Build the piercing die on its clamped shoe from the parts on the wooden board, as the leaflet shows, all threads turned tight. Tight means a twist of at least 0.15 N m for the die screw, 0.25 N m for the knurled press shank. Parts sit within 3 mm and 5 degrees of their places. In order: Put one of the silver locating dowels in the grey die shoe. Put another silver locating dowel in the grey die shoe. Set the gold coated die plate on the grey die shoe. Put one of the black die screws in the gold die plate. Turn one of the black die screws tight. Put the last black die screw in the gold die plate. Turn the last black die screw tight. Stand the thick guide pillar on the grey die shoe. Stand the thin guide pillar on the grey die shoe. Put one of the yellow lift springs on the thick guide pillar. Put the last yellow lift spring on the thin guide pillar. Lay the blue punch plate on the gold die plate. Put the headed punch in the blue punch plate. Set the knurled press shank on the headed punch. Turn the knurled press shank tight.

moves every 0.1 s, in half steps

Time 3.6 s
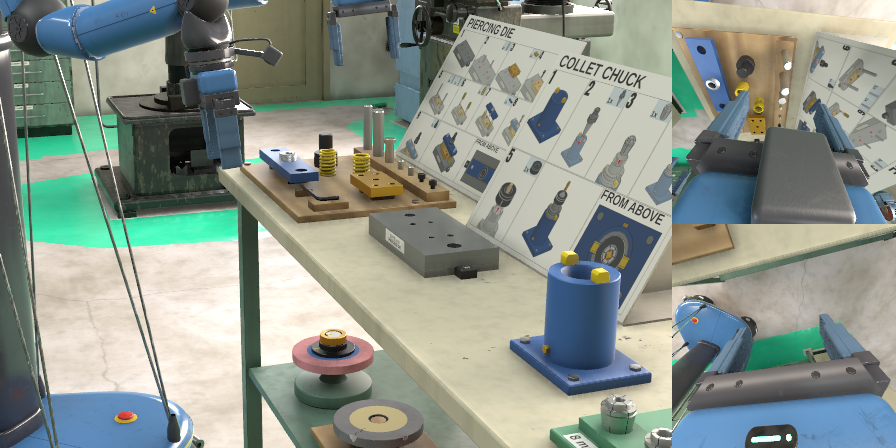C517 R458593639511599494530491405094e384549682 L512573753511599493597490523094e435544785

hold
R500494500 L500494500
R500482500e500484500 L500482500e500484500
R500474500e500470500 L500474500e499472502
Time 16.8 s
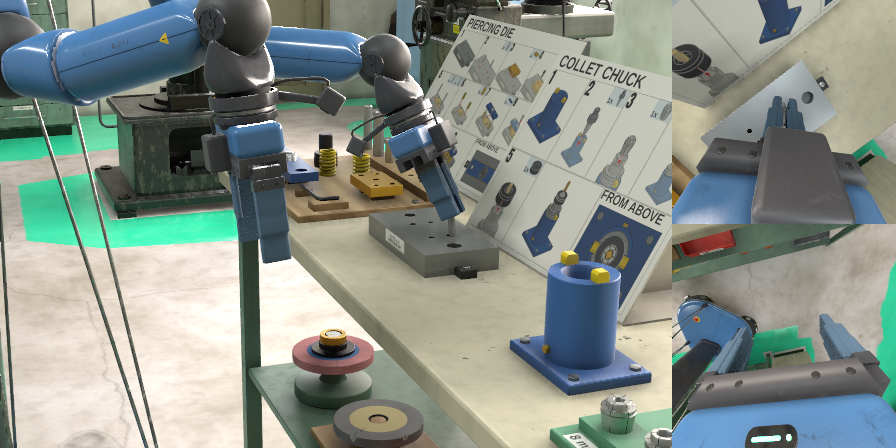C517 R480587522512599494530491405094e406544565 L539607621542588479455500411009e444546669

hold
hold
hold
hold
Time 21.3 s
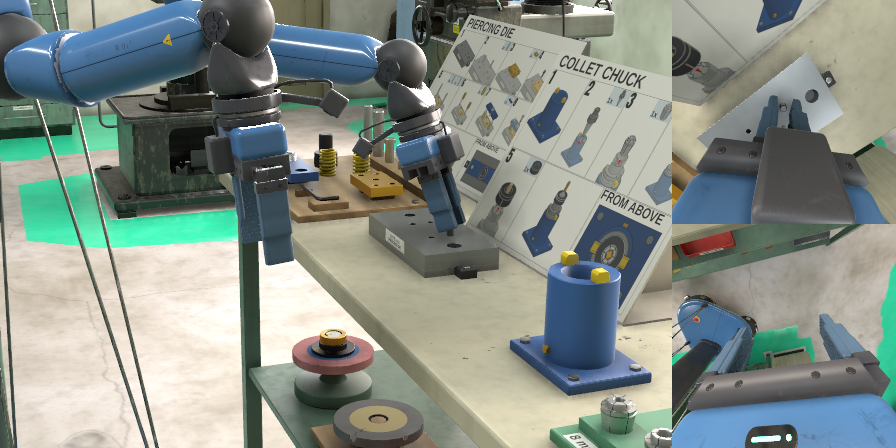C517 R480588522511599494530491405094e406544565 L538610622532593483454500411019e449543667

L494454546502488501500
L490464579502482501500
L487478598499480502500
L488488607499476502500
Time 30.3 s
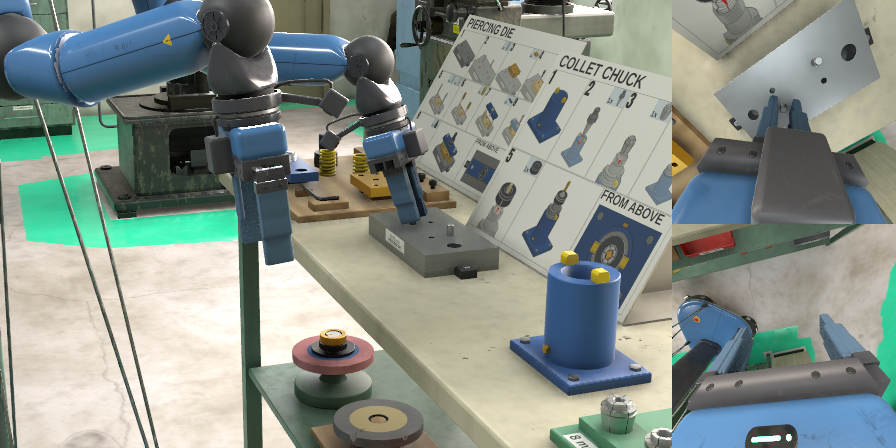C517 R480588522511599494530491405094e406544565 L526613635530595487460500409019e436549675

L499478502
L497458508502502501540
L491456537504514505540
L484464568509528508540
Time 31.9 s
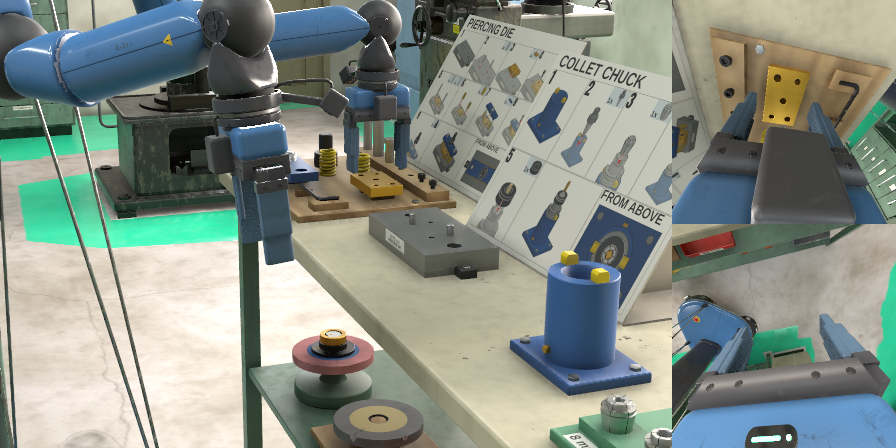C517 R480588522511599494530491405094e406544565 L514608692500600499406500467074e434550686

L497506508502504501500
hold
hold
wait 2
L501518498500498500500
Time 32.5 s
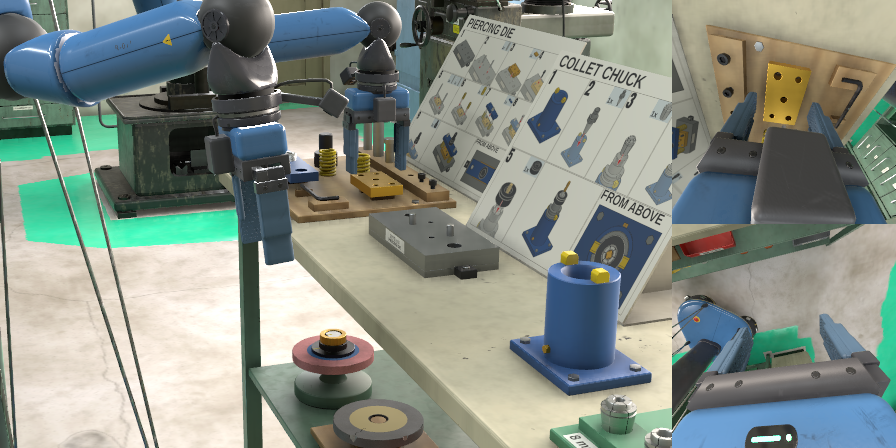C517 R480588522511599494530491405094e406544565 L514609692500600500405500468074e434550686

L499534497
L500532500
L500522500
L500510500501500498500
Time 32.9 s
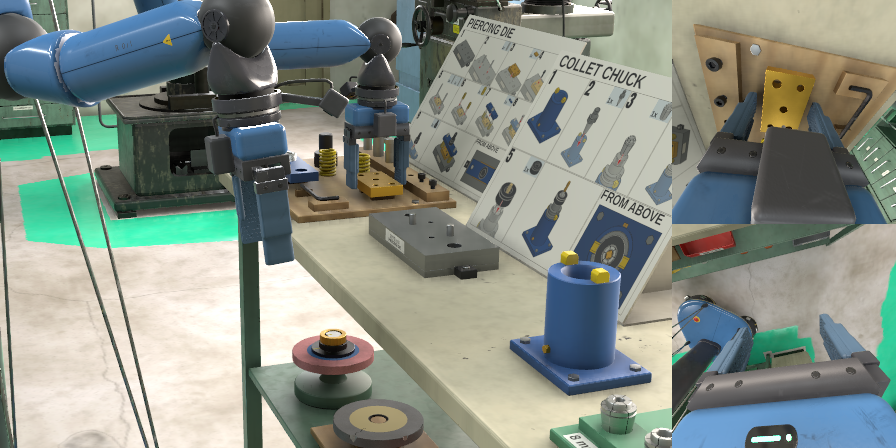C517 R480588522511599494530491405094e406544565 L514615692500600500406500467074e435550686

hold
hold
L500500500500500500460
L500500500500500500460
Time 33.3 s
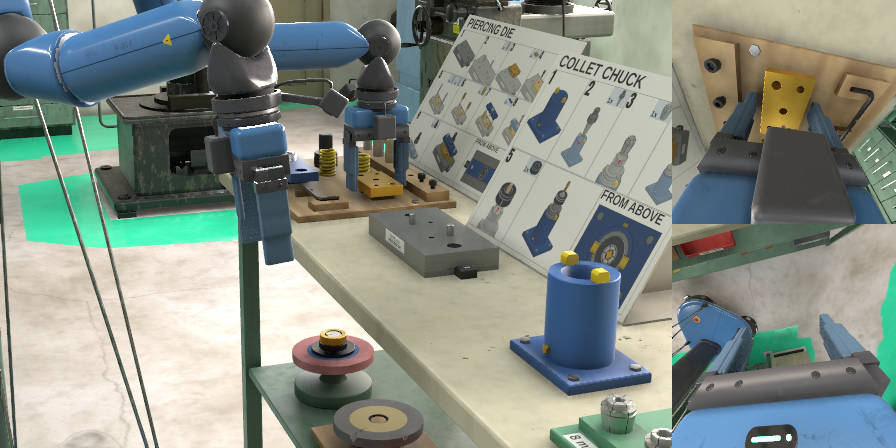C517 R480588522511599494530491405094e406544565 L514616692500600500406501467074e434550686

L500500500500500500460
L499500502500500500460
L499500502500500500460
L499500502500500500490
L500500500500500500490
L500500500500500500490
hold
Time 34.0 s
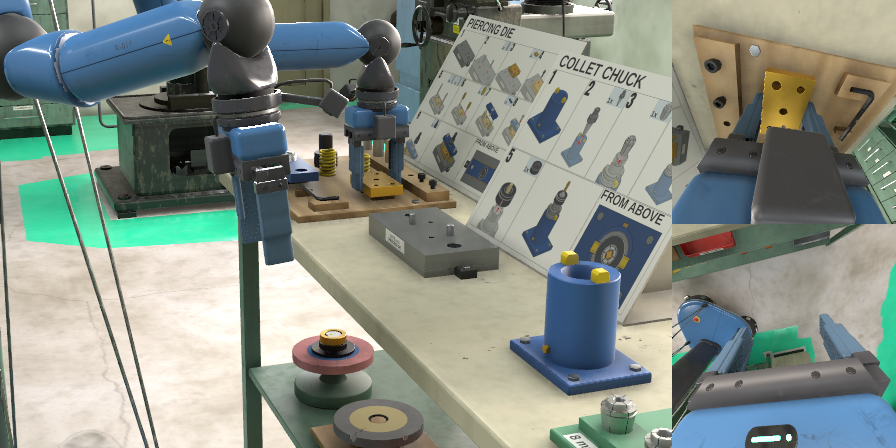C517 R480588522511599494530491405094e406544565 L514616692500600500406501467056e434550686

hold
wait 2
L502478494
L504460483
L514454452500500500500
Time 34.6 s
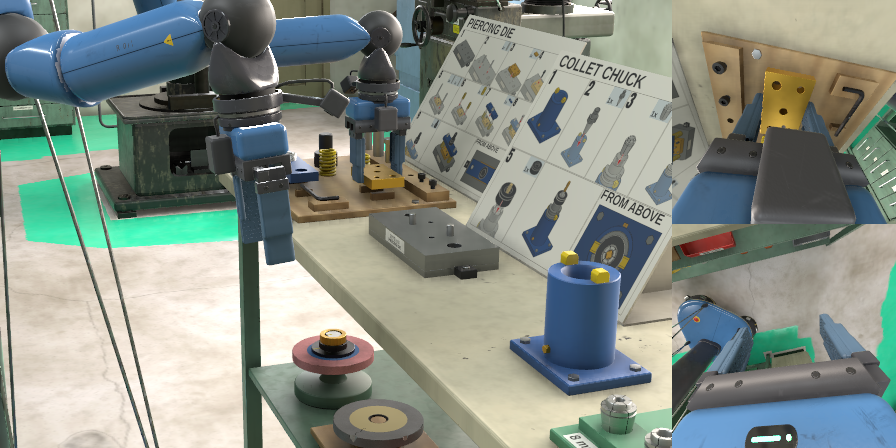C517 R481588522511599494530491405094e406544565 L515611689500600500406500467056e434550686

L522458421
L527468406
L526482400500502500500
L527492399
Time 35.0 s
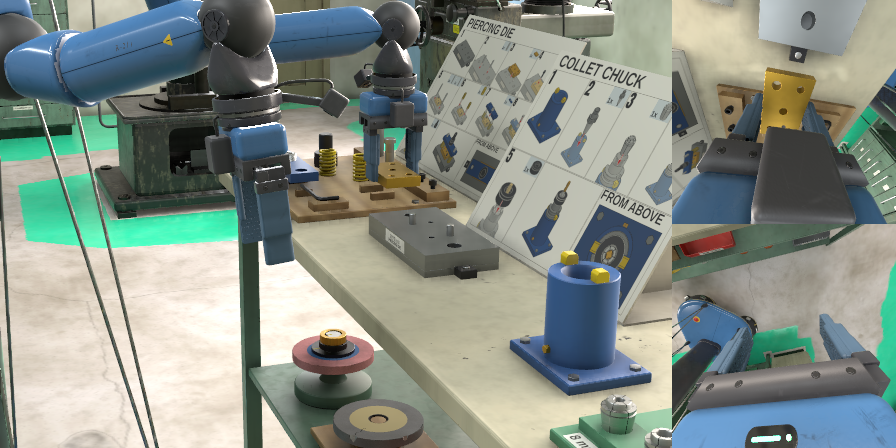C517 R480588522511599494530491405094e406544565 L520606668500600501405500468056e440548681

L528496401
L526498408
L524498415
L520496425498502499500
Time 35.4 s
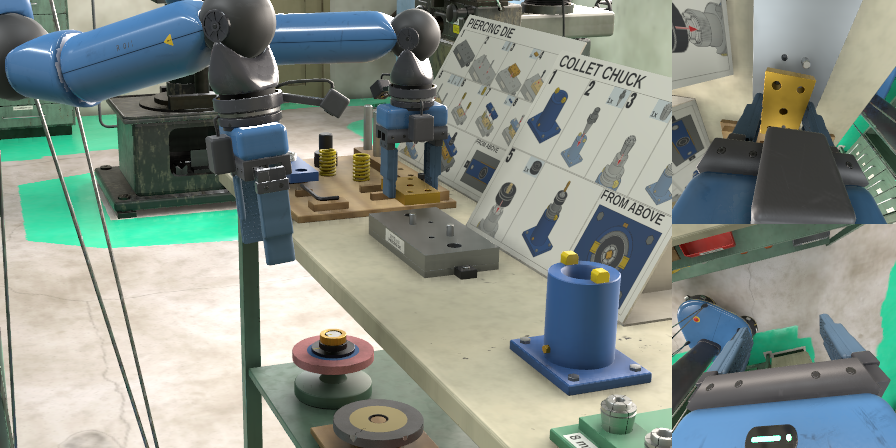C517 R481588522511599494530491405094e406544565 L526607648500600501405500468056e449544673

L515496436
L514496449
L511494462
L507494474
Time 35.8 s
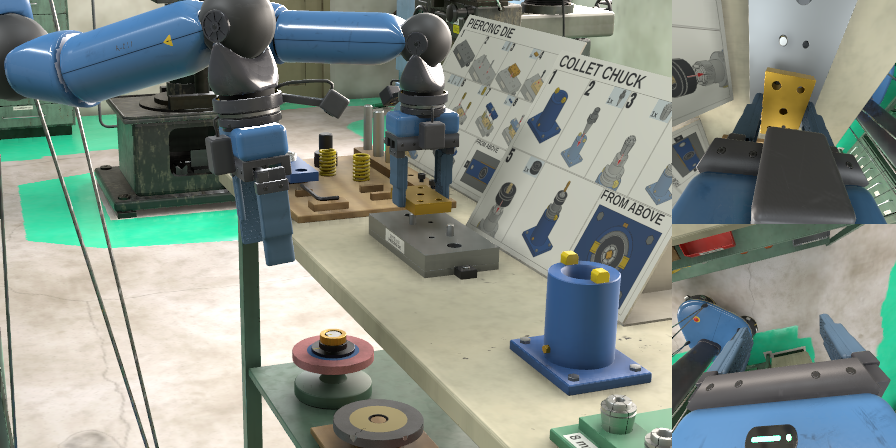C517 R480588522511599494530491405094e406544565 L529607638500600500405500469056e454541668

L504496483
L501496491
hold
hold
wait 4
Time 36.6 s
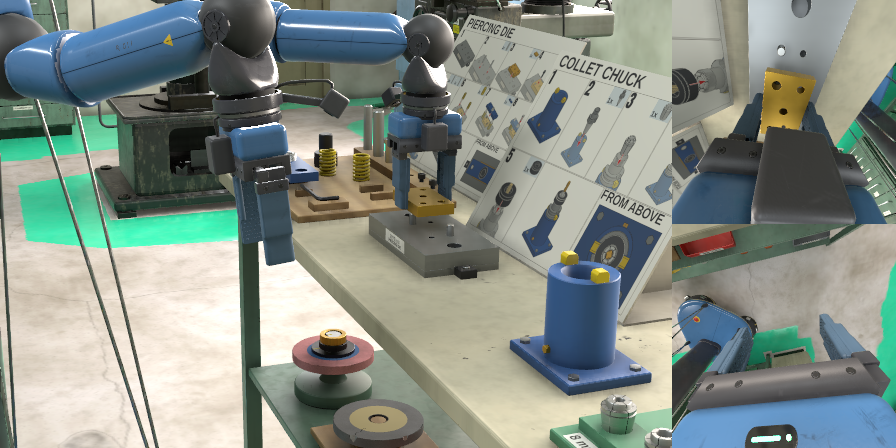C517 R480588522511599494530491405094e406544565 L529607636500600500405500469056e456540667

hold
hold
L497494501
hold
L499494502
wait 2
L503494485
L510494470500498500500
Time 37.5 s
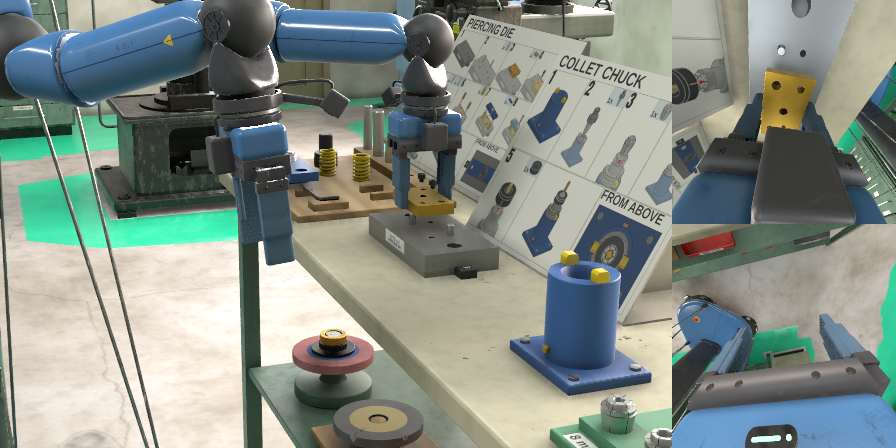C517 R480588522511599494530491405094e406544565 L529607635500600500405500469056e456540666

L512494467
L508498472
L505500482
L502502489498498499500
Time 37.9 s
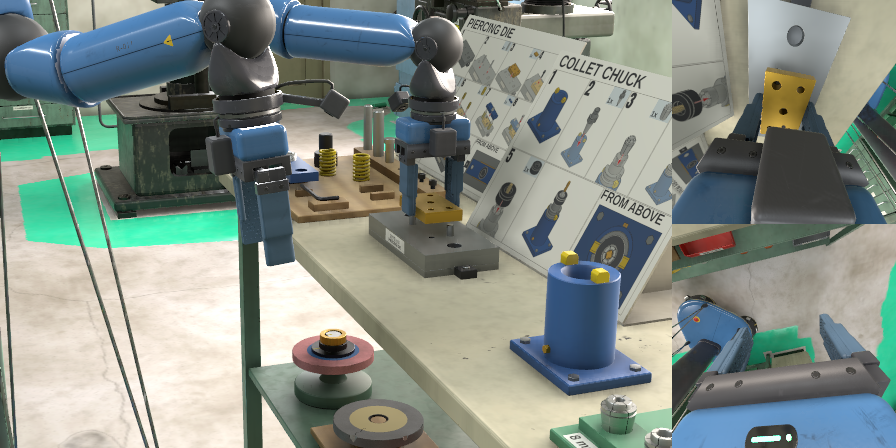C517 R481588522511599495530491405094e406544565 L531608629500600500405500468056e460536663

L499502497
L497504501500500500500
L499506502
L500506500
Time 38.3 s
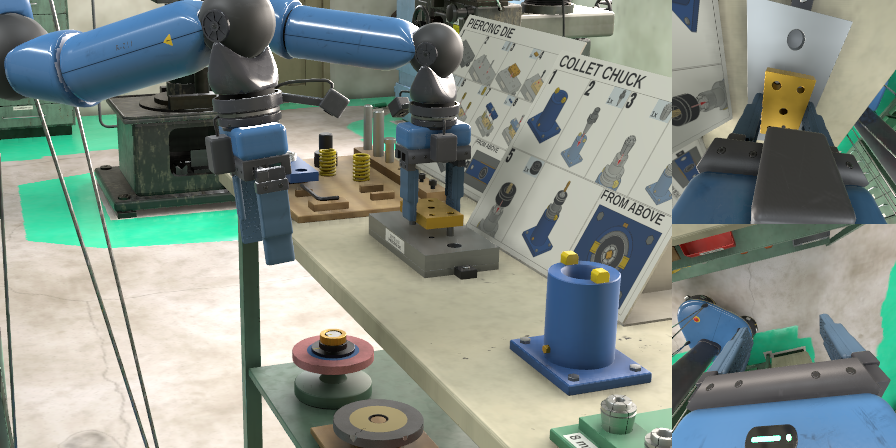C517 R480588522511599494530491405094e406544565 L532610629500600500406500467056e460536662

L498508499
L498512499
L498510499
L500504500
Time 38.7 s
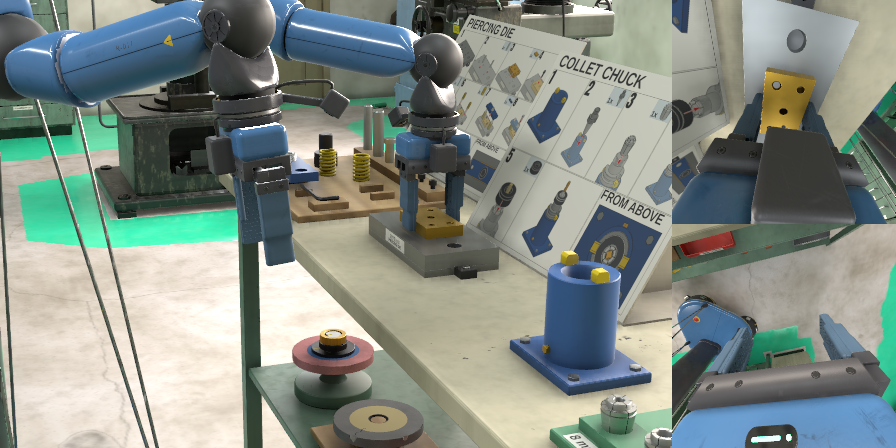C517 R481588522511599494530491405094e406544565 L531613628500600500406500467056e461535662

hold
hold
L497500501500500500511
hold
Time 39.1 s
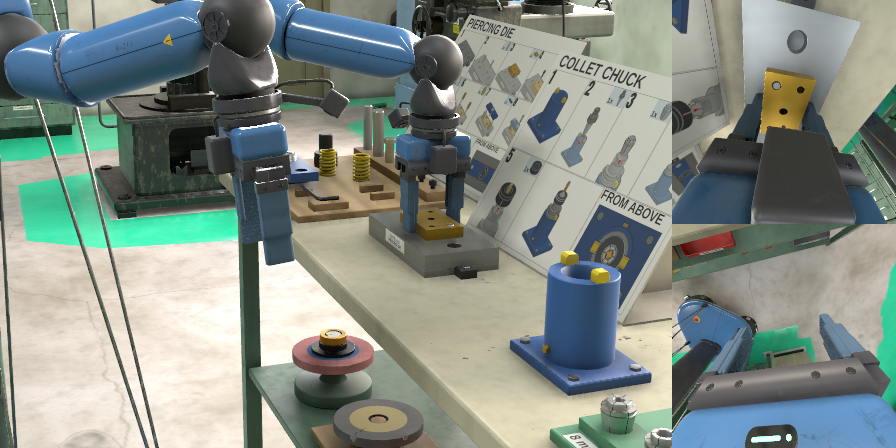C517 R480588522511599494530491405094e406544565 L532614628500600500406500467056e461535662

hold
hold
hold
hold
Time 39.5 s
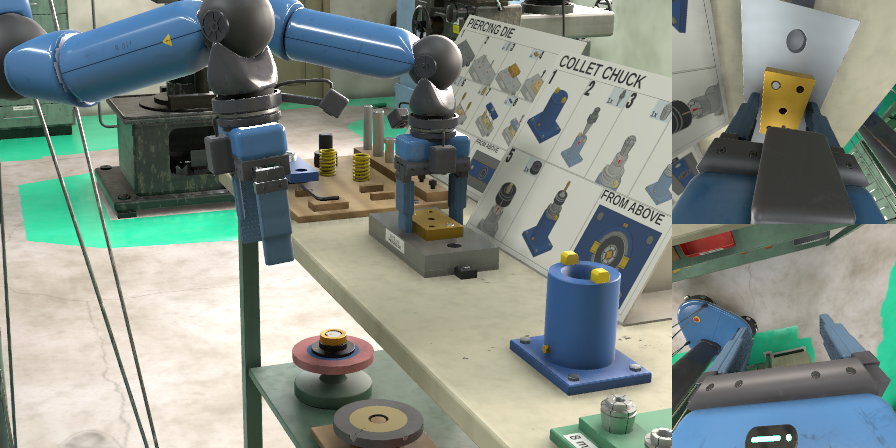C517 R480588522511599494530491405094e406544565 L531614629500600500406500467067e461535662

L501478503
L501456510500494500463
L503452540500474500500
L503460573500452500500
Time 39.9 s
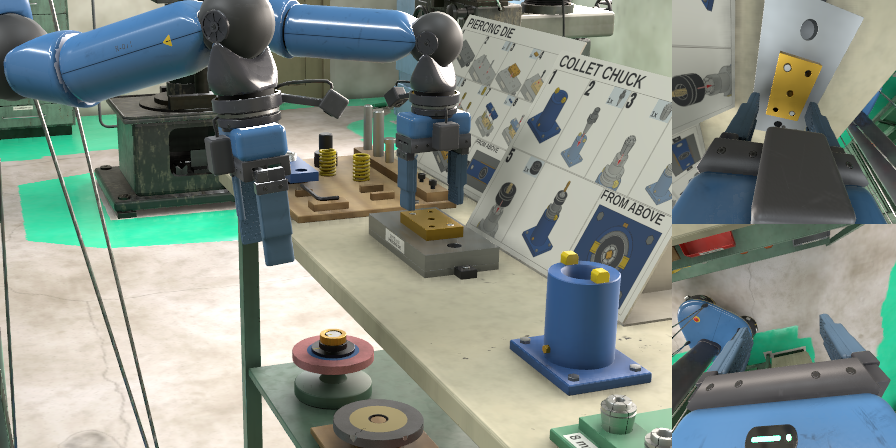C517 R480588522511599495530491405094e406544565 L532605634500600500411500454067e459537664

L506474594500440500500
L508490603500436500500
L508500603499432502500
L508504603502432501500
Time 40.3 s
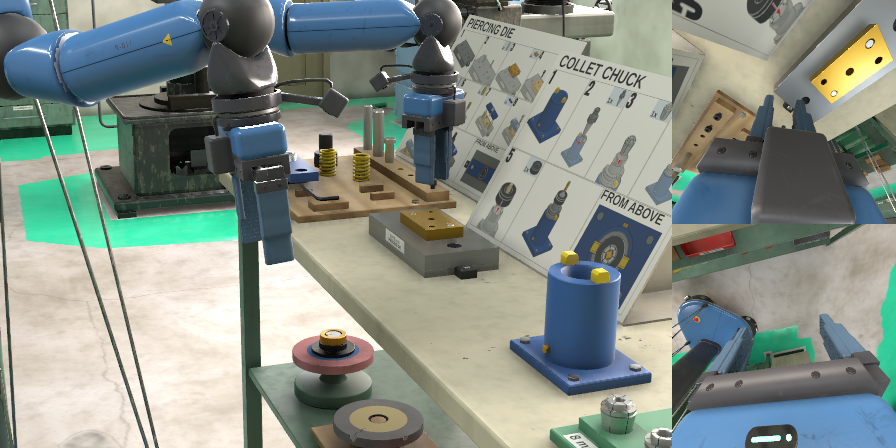C517 R480588522511599494530491405094e406544565 L534603657500600499444499417030e456541674

L508506603502434501500
L507506600500434500500
L507508593500438500500
L507510585502446501500
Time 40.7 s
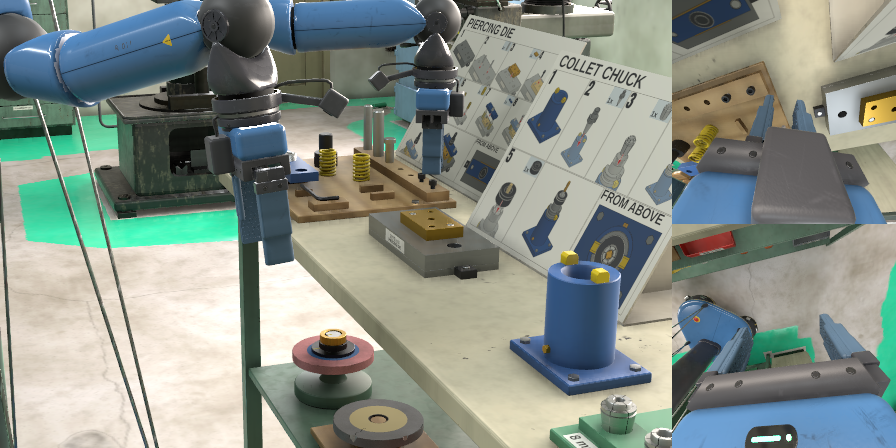C517 R480588522511599495530491405094e406544565 L536605678500600499489499401030e456542682

L505510570502456501500
L504510553501466498500
L503512533501478498500
L501512517500488500500
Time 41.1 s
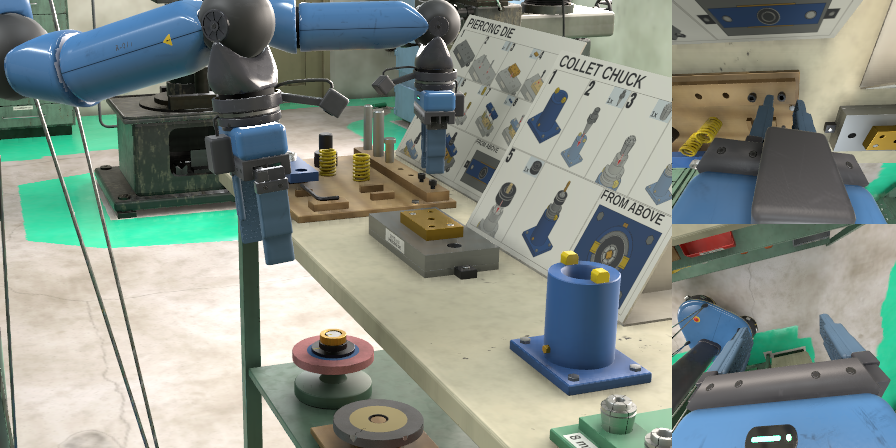C517 R480588522511599494530491405094e406544565 L537608688500600500512500401030e457541686

L500506507
hold
hold
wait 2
L501514498
